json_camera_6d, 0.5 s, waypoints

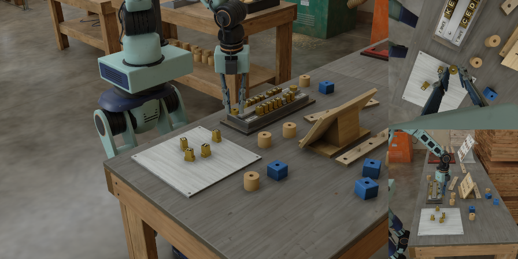R 120 -71 1366, 9 83 55, 99 1 -17, 25. Base. Camera 704, -7 -88 -47
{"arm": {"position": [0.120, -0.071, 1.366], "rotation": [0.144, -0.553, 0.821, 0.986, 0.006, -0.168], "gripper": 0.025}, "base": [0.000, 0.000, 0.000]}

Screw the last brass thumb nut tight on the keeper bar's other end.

{"arm": {"position": [0.147, -0.112, 1.448], "rotation": [-0.452, -0.477, 0.754, 0.891, -0.270, 0.364], "gripper": 0.000}, "base": [0.000, 0.000, 0.000]}
